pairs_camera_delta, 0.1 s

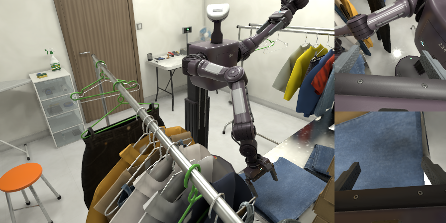R 429 327 951, 45 86 25, -83 50 -25, 110. L 490 -400 1090, -72 67 18, -11 -37 92, 110. Camera 1603, -6 -88 -46

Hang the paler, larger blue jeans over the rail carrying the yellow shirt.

R: position x=-3 y=+9 z=+2 rotation rx=+0.4 ry=-0.2 rz=-0.7 grip=-7 | L: position x=+1 y=+1 z=+0
